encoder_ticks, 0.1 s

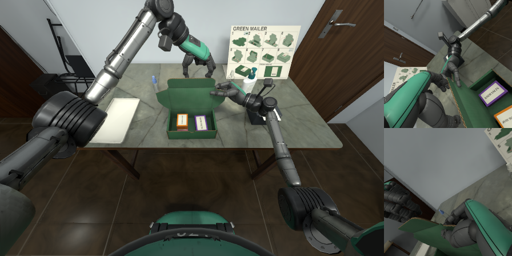R joints 29 12 -2 79 92 -57 9, 601 -87 932, -4 100 -9, 100 5 5, 0, tips 15 38 124, 19 50 124, 5 51 125, -12 51 122, -27 51 110. L joints 75 10 -42 71 70 -86 -48, 592 -20 1008, 19 2 -98, -2 100 1, 60, tips 15 -9 124, 22 -84 125, 7 -84 125, -10 -41 66, -21 -39 59. Torso joints 238. Base. Head 0 45. Camera 137 0 1282, 61 0 -79, 0 -100 0
2374,2185,2022,2952,3099,1403,2148,0,15,38,124,19,50,124,5,51,125,-12,51,122,-27,51,110,2900,2166,1570,2852,2845,1066,1501,60,15,-9,124,22,-84,125,7,-84,125,-10,-41,66,-21,-39,59,238,0,0,2048,2048,2560

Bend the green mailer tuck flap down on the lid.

2377,2185,2021,2948,3098,1405,2151,0,19,71,107,20,36,117,5,41,120,-12,47,120,-26,48,109,2869,2183,1568,2907,2842,1064,1528,61,15,-9,124,24,-84,125,7,-84,125,-10,-41,65,-21,-39,59,238,0,0,2048,2048,2560
